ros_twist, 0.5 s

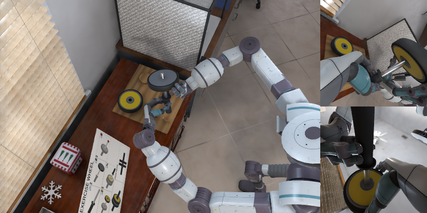R 785 -262 399, 60 -4 80, -51 75 42, 119, tips 21 -26 146, 30 140 148, 6 134 150. L 785 -198 278, -68 -73 -6, -69 61 38, 27, tips 22 -34 153, 30 -81 155, 5 -82 154. Base. Camera 710 510 1599, 7 -46 -89, -98 -18 2

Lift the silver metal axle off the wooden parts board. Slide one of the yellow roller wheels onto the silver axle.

right_twist: {linear: {x: -0.030, y: 0.044, z: -0.128}, angular: {x: -0.02, y: 0.00, z: 0.00}}
right_gripper: {position: 0.119}
right_thumb: {thumb_x: 0.002, thumb_y: -0.003, thumb_z: 0.000}
right_index: {index_x: 0.000, index_y: 0.000, index_z: 0.000}
right_middle: {middle_x: 0.000, middle_y: 0.000, middle_z: 0.000}
left_twist: {linear: {x: 0.000, y: 0.000, z: 0.000}, angular: {x: -0.01, y: -0.01, z: 0.00}}
left_gripper: {position: 0.012}
left_thumb: {thumb_x: 0.000, thumb_y: 0.000, thumb_z: 0.000}
left_index: {index_x: 0.000, index_y: 0.000, index_z: 0.000}
left_middle: {middle_x: 0.000, middle_y: 0.000, middle_z: 0.000}
cmd_vel: {linear: {x: 0.000, y: 0.000}, angular: {z: 0.000}}
